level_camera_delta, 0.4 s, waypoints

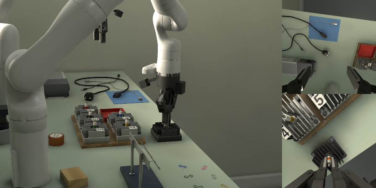R 88 440 1444, -1 100 0, 43 0 90, 9. L -163 251 1877, 0 100 0, 35 0 -94, 85. Camera 511, 0 25 97, 100 -1 0

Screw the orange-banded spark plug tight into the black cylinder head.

R500501500499568499491 L500500500
